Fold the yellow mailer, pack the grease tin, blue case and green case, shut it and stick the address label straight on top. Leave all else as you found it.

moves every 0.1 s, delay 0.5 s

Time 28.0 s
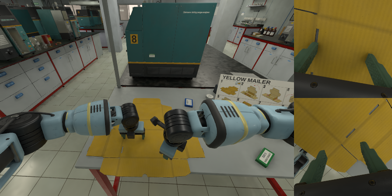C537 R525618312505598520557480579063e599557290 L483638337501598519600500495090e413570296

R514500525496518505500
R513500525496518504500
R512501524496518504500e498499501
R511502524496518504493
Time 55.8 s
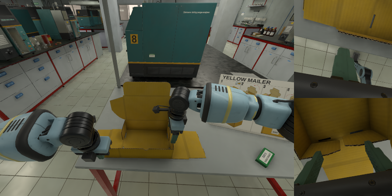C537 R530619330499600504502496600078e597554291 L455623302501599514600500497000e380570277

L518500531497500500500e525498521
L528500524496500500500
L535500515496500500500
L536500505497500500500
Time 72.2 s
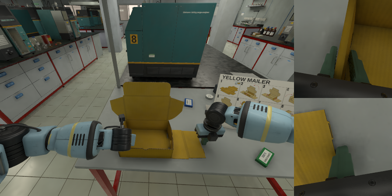C537 R572638329504600500600496502000e619561275 L469634334483580557597524496023e403576291

R496497502508499516500e519500478
R496496502509498516500
R496496502510498516500
R496497502510500515500
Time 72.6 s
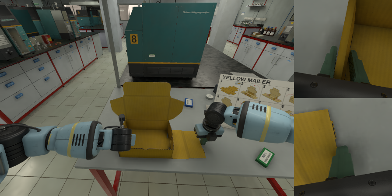C537 R571638328500600502600500502000e622562272 L469633334483580557597524496023e403576291

R496496502510502514500
R495495501507506513500
R494495501504510512500
R493495501503512511500
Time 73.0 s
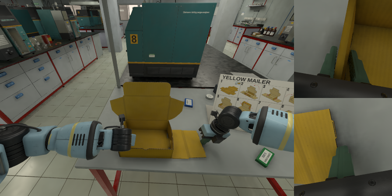C537 R571636329478596514597522505000e630563262 L469634334483580557597524496023e403576291

R491493501502511510500
R487488501501507508500
R483484501501504507500
R485489501
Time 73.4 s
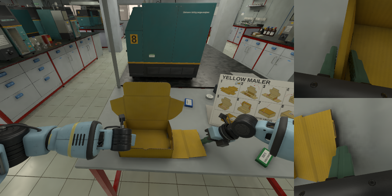C537 R570634329461588528592540502000e635564253 L469634334483580557597524496023e403576291

R492497502500500502500
hold
R498501502
R497498502
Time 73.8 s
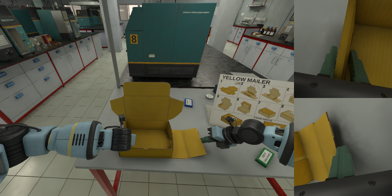C537 R567630329455581537586551491000e637564250 L469634334483580557597524496023e403576291

R492486502500497501500
R486473503501495501500
R480469503501496502500e498489507
R475471503501498502510
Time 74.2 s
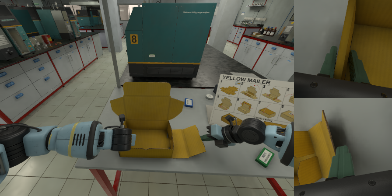C537 R565628329453580538584553491000e637564250 L469634334483580557597524496023e403576291

R471475504500500499507
R469481504499500496524
R468491504499500490500
R469498503499500485538
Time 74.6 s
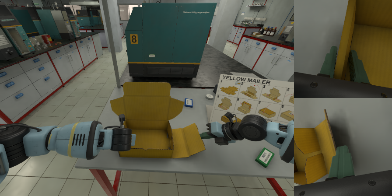C537 R561620329451579537584554495000e636561251 L469634334483580557597524496023e403576291

R475501503499500483500
R481502503499500482531e471489534
R486502503499500481500e469486532
R488500503498500481525
